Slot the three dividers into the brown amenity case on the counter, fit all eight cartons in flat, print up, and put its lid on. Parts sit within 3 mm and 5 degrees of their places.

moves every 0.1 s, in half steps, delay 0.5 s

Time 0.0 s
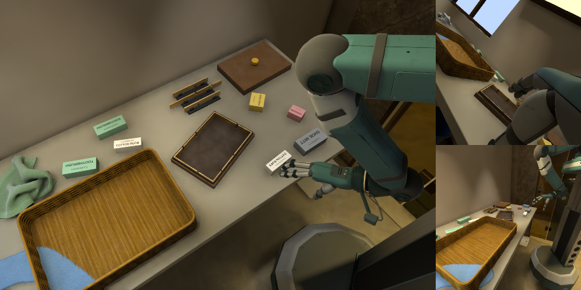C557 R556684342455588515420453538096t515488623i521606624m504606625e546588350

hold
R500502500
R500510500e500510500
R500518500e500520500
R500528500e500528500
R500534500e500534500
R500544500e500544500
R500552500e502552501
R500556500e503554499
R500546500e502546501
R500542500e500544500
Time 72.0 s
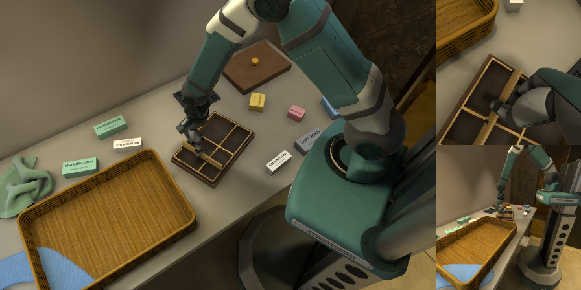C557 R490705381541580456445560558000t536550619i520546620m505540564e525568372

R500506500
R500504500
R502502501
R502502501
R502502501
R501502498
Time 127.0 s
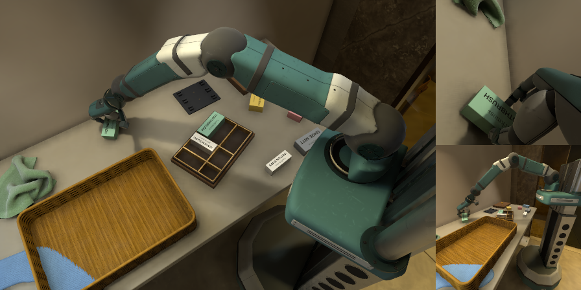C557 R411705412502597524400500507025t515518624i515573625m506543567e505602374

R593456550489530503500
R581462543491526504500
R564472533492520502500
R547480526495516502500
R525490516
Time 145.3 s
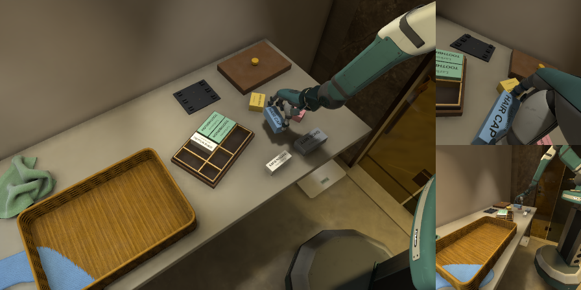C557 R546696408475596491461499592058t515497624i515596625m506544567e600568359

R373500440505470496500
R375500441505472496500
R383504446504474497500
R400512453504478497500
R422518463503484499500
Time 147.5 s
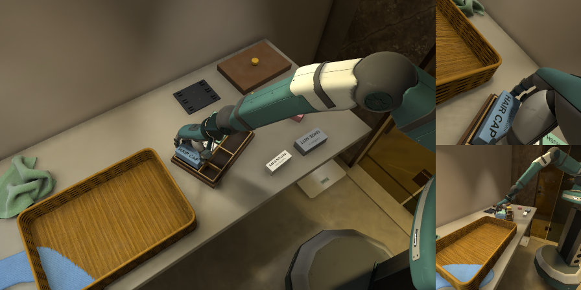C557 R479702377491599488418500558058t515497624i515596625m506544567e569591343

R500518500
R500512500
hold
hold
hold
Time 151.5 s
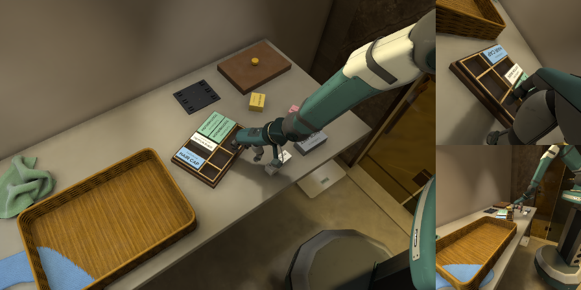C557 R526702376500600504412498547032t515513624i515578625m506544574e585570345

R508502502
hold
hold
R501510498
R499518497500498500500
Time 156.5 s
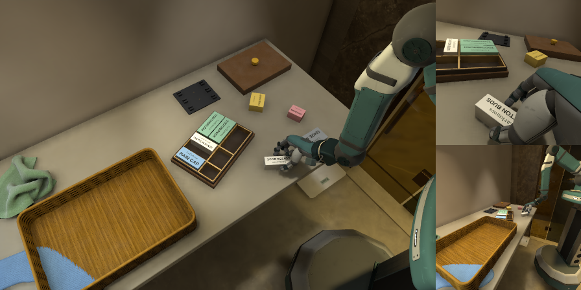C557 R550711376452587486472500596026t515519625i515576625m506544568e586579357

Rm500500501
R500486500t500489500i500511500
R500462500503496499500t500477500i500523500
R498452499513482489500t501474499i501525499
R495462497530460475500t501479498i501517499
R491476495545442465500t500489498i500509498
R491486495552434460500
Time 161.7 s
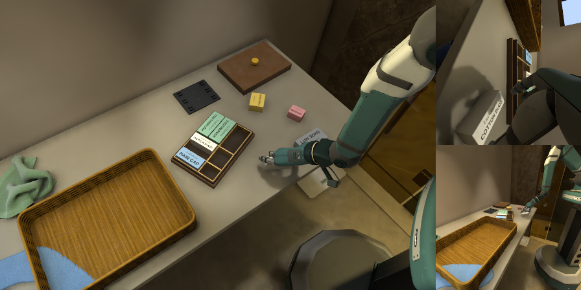C557 R550705375497583556400500494072t515487623i515605623m506543574e586571347

R500504500
hold
hold
hold
hold
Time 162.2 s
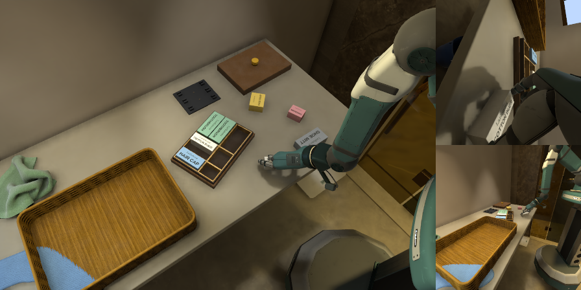C557 R549710375497583556400500494072t515487623i515605623m506543574e583576349

Rt500509502i500493502
Rt500510502i500489502
Rt500509501
Rt500505500i500494500
Rt500502501i500498501
Rt500505501i500495501m500500497
R500500500497502501500
R499500502486512501500t500507501i500493501m500500497
R499500506474524501500i500494501m500500497
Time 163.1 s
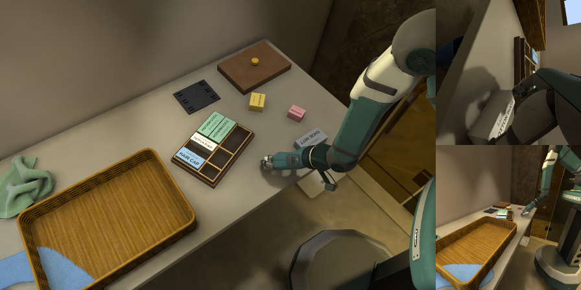C557 R549711375497583556400500494060t515495624i515597625m506543574e582577349

R498498508465534501500m500500497
R498498508463538505500m500500497
R499498506464544507500
R501498507463548509500t502505501m500501498
R501498507464550514500
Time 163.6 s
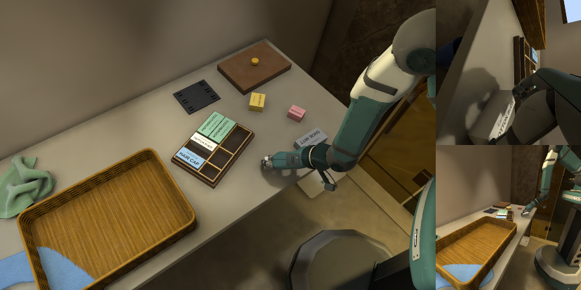C557 R549711375498585553400500497059t515496624i515596625m506543572e583576349

R502500508465552517500
R503500506468554521500
R505500507469554522500
R506502506472554526500
R507504504475552527500
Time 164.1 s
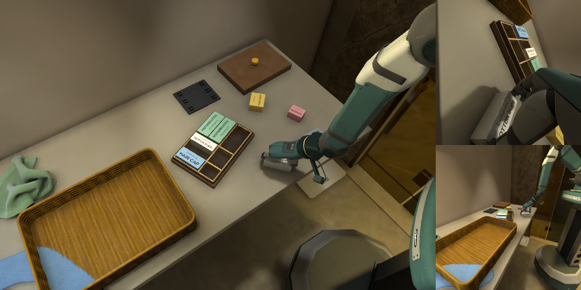C557 R549711376507597521406500533059t514496625i515596625m506544568e587572350

R508504502479546529500
R506500501483540527500
R496482503490522517500
R482462504497504505500
R444450510504488497500
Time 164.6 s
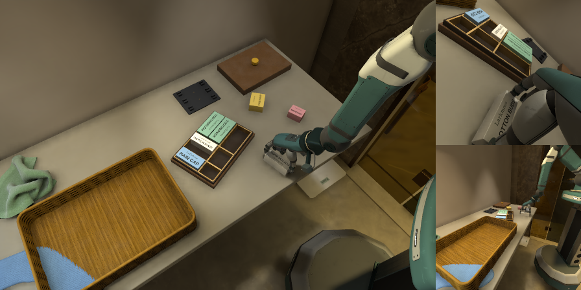C557 R550711376491599492432500573059t515496625i515596625m506544567e589572352

R408450517507478492500t499506501m500500499
R382458519509472489500
R373464518509470489500
R371474517509472489500
R368482518509472491500
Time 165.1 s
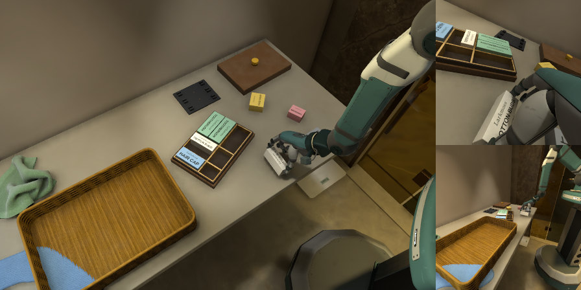C557 R548707376471595485454500589059t516496625i515596625m506544567e590571352

R368490518509474491500
R374496516509476491500
R391500515508478493500
R411502512507482495500
R437508506505488498500
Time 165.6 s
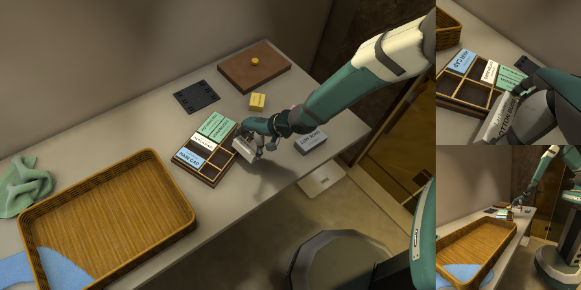C557 R520697381483598486434499575059t515496625i515596625m506544566e587570346

R460516505503492499500
R482514504
hold
hold
hold
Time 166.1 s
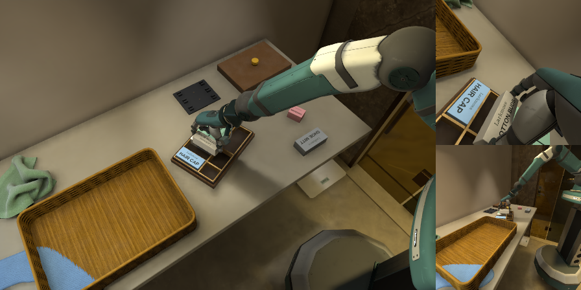C557 R490696385493599490420500560059t515496625i515596625m506544566e575583346

R500506500499502502500
R499510502497504501500
R501510503
hold
R500506500
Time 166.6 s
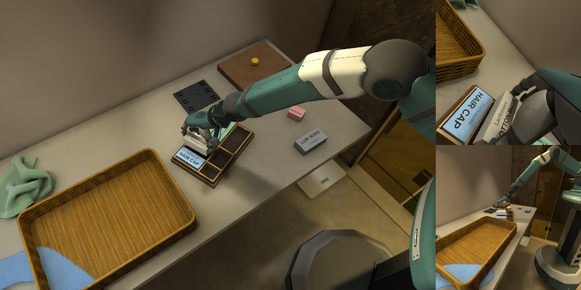C557 R485698386494599492418500557059t515496625i515596625m506544566e573588347

R500510500
R502516501
R503516504500502500500
R501514503
R500512500
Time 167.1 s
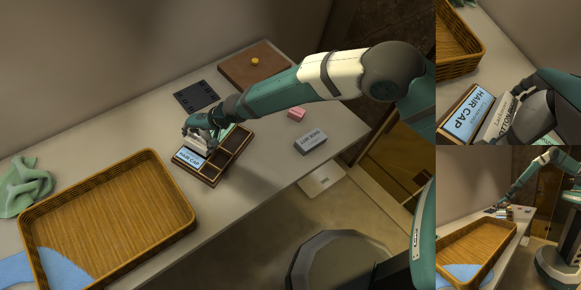C557 R485700386494599491419500559059t515496625i515596625m506544566e572589347

R500512500500500500500
R501514498
R498516499
R499514497
R500508500
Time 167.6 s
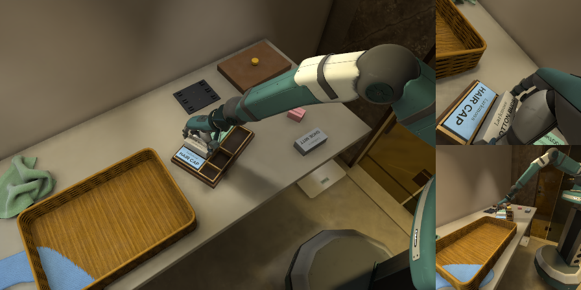C557 R485703387494599490419501559059t515496625i515596625m506544566e571591348

R500502500
hold
R500500500
hold
hold
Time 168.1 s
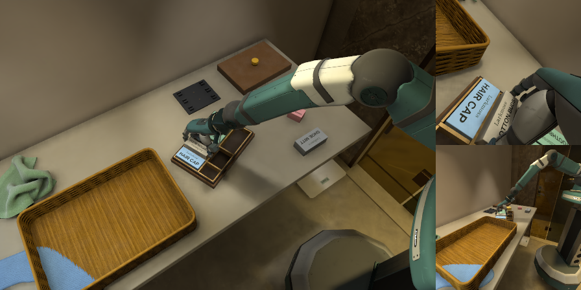C557 R485707386494599490419501559059t515496625i515596625m506544566e570594348

Rt500503500i500497500
Rt500501500i500499500
Rt500498500i500502500
Rt500496500i500504500
Rt500493499i500509499m500500502
Rm500499505
Rm500500506
Rm500500505
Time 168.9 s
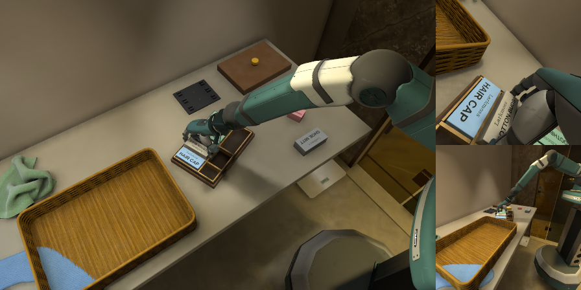C557 R485708386494599490419501559060t515495624i515597625m506544566e570594348

Rm500500504
hold
hold
hold
hold
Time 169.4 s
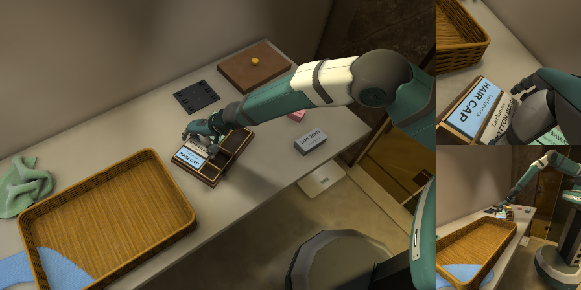C557 R485707386494599490419501559071t515488623i515606623m506544571e570594348

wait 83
R502496501t500501500i500498501
R507476504t500511501i500482502
R518456508503498499500t500515501
R555464524508496498500t500515501
R592484540513494493500t500506501i500502500
R612498549516494493500t500511500i500491500m500500499
R617502554516494493500t500504500i500497500m499500500
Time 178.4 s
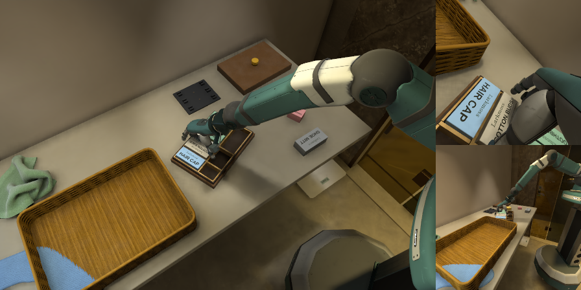C557 R485707386494599490419501559070t515489623i515605624m506544574e570594348

R618504555517496491500t501513500i501487500m500500499
R618504555517496491500t500499500i500502500m500500501
R618504555517498491500
R620504556516498488500
R620504556516500488500
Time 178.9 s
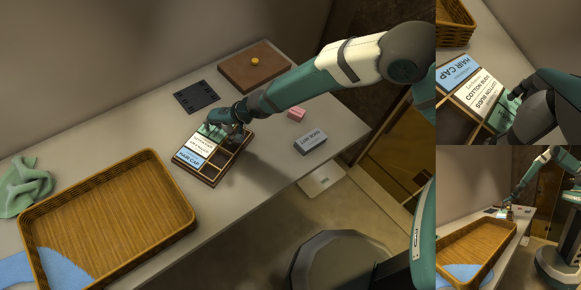C557 R505701395497600500417498556043t515507625i515586626m506544574e578582351

R620504556516500488500
R618506555514502487500
R615506553513502485500
R602504548512502486500
R587504542510502490500
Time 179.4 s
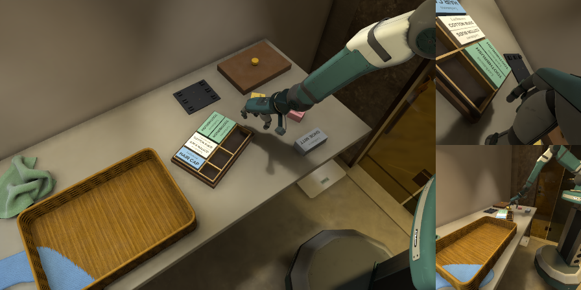C557 R535702410505599515416496553041t515508625i515585626m506544575e590575358

R563506531507502492500
R544508520506502494500
R524506511502500497500
hold
hold
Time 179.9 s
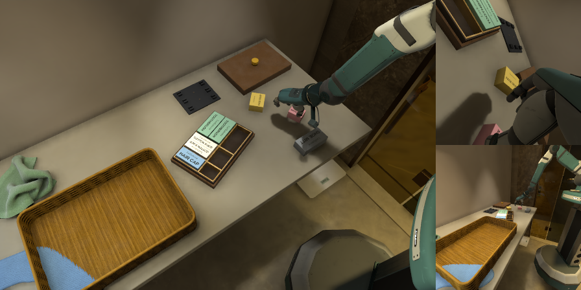C557 R563703423516595527416498554042t515508625i515586626m506544575e601572365

hold
R501508498
R500518496
R500522496
R500522500
R500520500
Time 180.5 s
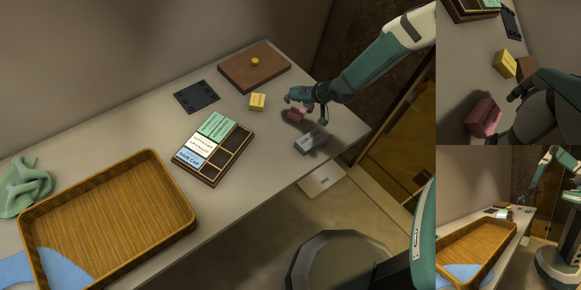C557 R571704426519594530416500555042t515508625i515586626m506544575e605573368

R500516500
R500510500
R500504500
hold
R500500500
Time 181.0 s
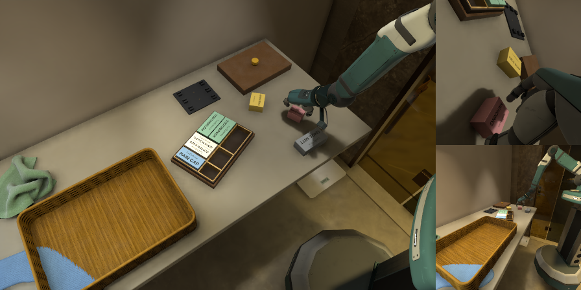C557 R571708426519594530416500555042t515508625i515586626m506544575e604576370

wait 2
Rt500510500i500490500
hold
Rt500510500i500490500
Rt500502499i500498499m500500499
Rt500503499i500496499m500500497
hold
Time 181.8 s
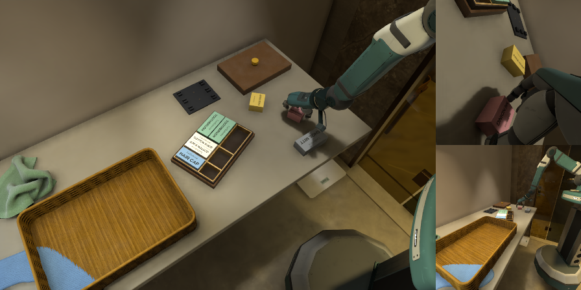C557 R571711426519594530416500555042t515508625i515586626m506544575e603578371

R502500501494510506500t500505500i500495500m500500497
R503498504483526514500t501506500m500500497
R502498505475540520500i501495500m500500497
R503498506474548527500i501494499m500500497
R504500505475550527500
R504500505479552529500m500500497
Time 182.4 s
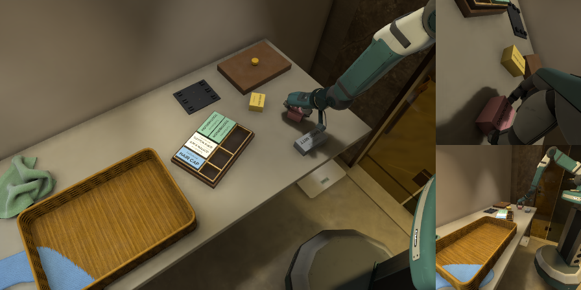C557 R571711426519594530416500555031t515515624i515578625m506544572e603578371

R507500504481552533500
R508500502485554535500
R507502499487552536500
R507502499491548536500
R507502499494544536500
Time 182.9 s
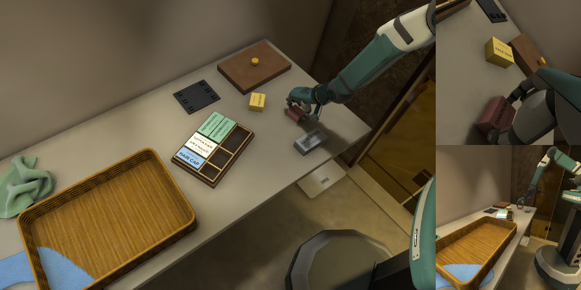C557 R571711426507600506440499580030t515516625i515577625m506544568e605577372

R507502499498538533500
R501492494500524525500
R490472490500508512500
R463460472500490500500
R430464449502474492500
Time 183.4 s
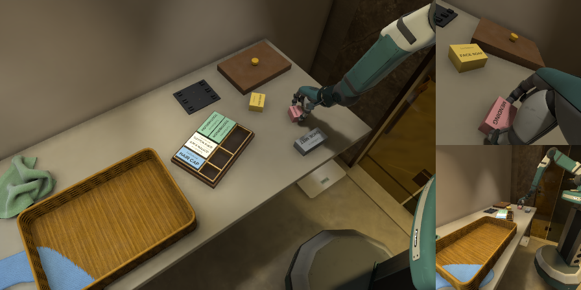C557 R572711426476597496482500598030t515516625i515577625m506544566e607578374

R404474430501464489500
R392478423501460489500
R388476421503460490500
R387478419503458490500
R387480416503458490500
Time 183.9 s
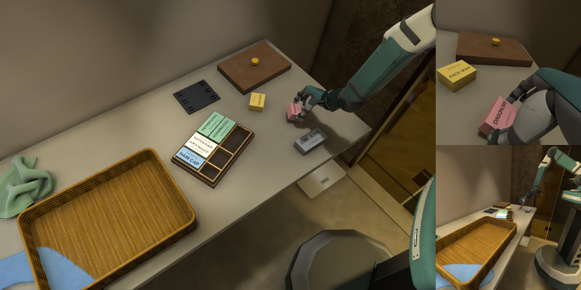C557 R569706424460591500498500600030t515515625i515577625m506544566e607575371

R386486413505460491500
R386490413504460493500
R386492413505460491500
R386494413505462491500
R390494413506464494500
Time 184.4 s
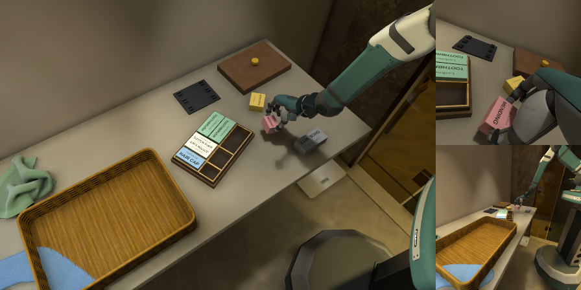C557 R543700404470595490464499593030t515515625i515577625m506544566e596570359

R399494418506468494500
R414496429505472496500
R434500447504478497500
R458510465503486499500
R477512480501494498500
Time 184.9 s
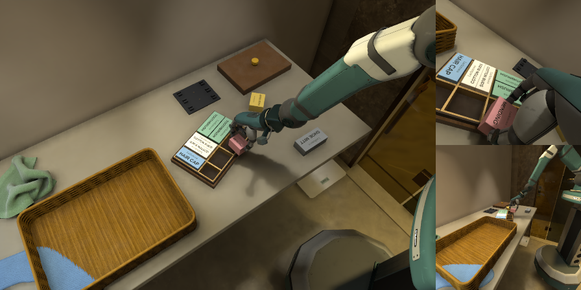C557 R515697383483598486434499575030t515515625i515577625m506544566e585572347

R490508490500498500500t499506499
hold
hold
hold
R501516503
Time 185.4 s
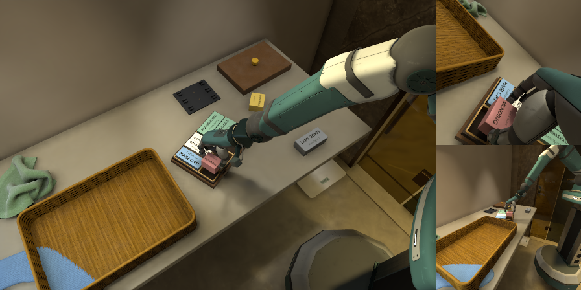C557 R496697368490599487419500558030t515515625i515577625m506544566e577576339

R503528504498502499500
R503524504
R501510503
R502504501
R500508500
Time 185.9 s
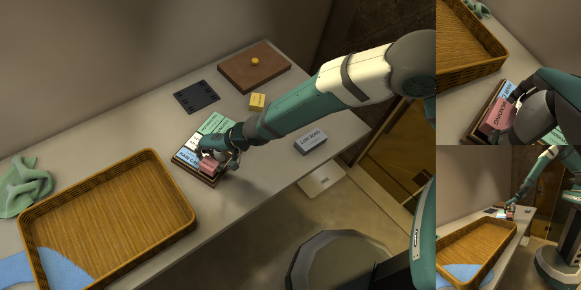C557 R495698366490599487418500557030t514516624i515577625m506544566e576578339

R500512500
R500512500
R500508500t501506500
R500504500
hold
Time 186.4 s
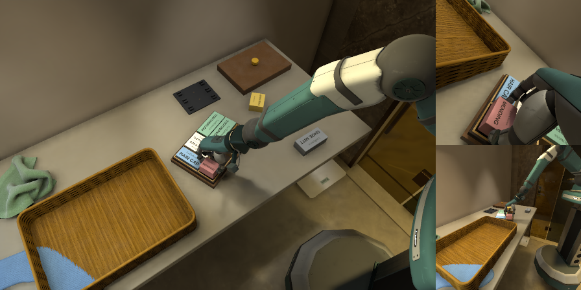C557 R495703367491599486419500558030t514516624i515577625m506544566e574580340

hold
hold
Rt501503500i500497500
Rt499500500i500499500
Rt500498500i500502500
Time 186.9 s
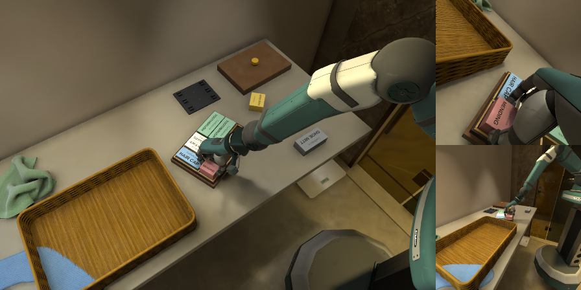C557 R495705367491599486419500558030t515515625i515577625m506544566e573582340

Rt500496500i500504500
Rt500494500i500506500m500500502
Rt500496500m500500505
Rm500500506
Rm500500506
hold
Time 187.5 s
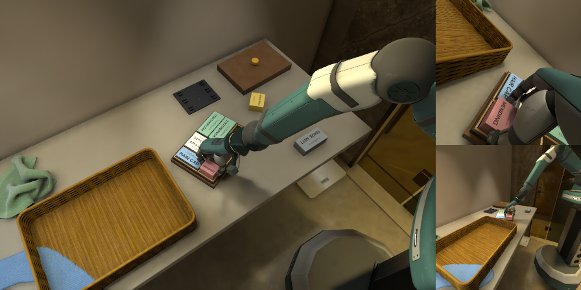C557 R495705367491599486419500558032t515514625i515579625m506544566e573582340

hold
R513482505501500498500t501498500i500502500m500500501
R534466512501502498500
R573472525504504497500
R607492537506506497500
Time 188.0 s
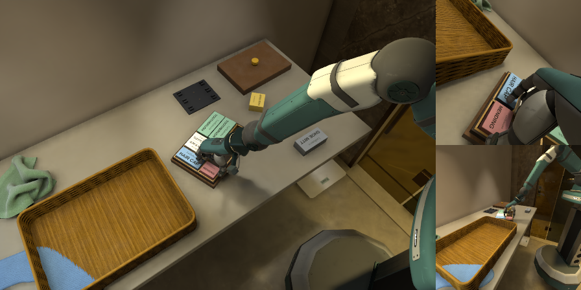C557 R495705367491599486419500558039t515509625i515584625m506543573e573582340

R627504544506508497500
R630506546507510495500
R632506547506512494500
R633506549506514494500
R635506550506516494500
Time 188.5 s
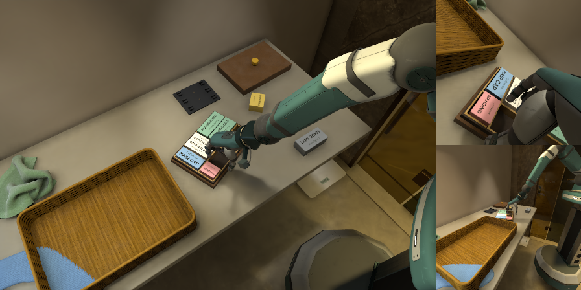C557 R506700370492599488420500560042t515508625i515585625m506543574e578576341

R635506550506518494500
R633506549506518494500
R629506547505520491500
R617504545504518493500
R600504538504516493500
